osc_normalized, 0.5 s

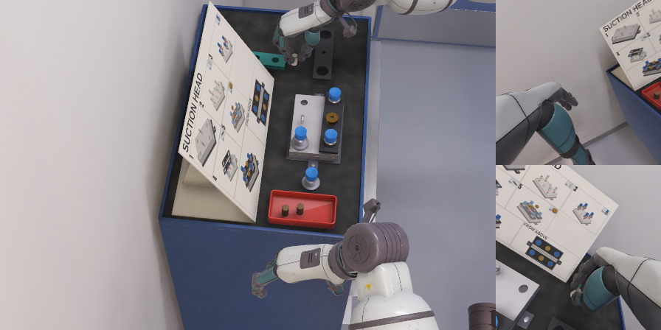R 719 -541 1044, 4 -1 -100, 100 -4 4, 5, tips 21 45 153, 34 68 155, 9 71 154. L 682 123 1140, 0 0 -100, -100 0 0, 119, tips 22 14 152, 30 -130 154, 6 -130 154. Base. Camera 708 730 2489, 6 -54 -84, -100 -8 -2

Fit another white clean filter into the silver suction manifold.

[-0.158, 0.578, 0.017, 0.000, 0.000, 0.000, 1.00, 0.000, 0.000, 0.000, 0.000, 0.000, 0.000, 0.000, 0.000, 0.000, 0.000, 0.000, 0.000, 0.000, 0.000, 0.000, -1.00, 0.000, 0.000, 0.000, 0.000, 0.000, 0.000, 0.000, 0.000, 0.000, 0.000, 0.000, 0.000]
